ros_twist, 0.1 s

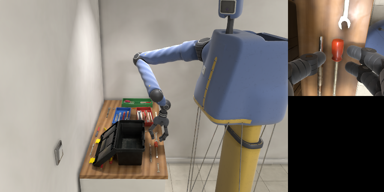R 382 -228 74, 18 -2 -98, -98 12 -18, 34, tips 0 -29 177, 15 27 178, -15 27 178. Base. Camera 718 1294 1061, -14 -91 -39, -99 15 1

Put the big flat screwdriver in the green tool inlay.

twist: {linear: {x: 0.006, y: 0.003, z: -0.042}, angular: {x: 0.00, y: 0.00, z: 0.00}}
gripper: {position: 0.034}
thumb: {thumb_x: 0.000, thumb_y: 0.000, thumb_z: 0.000}
index: {index_x: 0.000, index_y: 0.000, index_z: 0.000}
middle: {middle_x: 0.000, middle_y: 0.000, middle_z: 0.000}
cmd_vel: {linear: {x: 0.000, y: 0.000}, angular: {z: 0.00}}
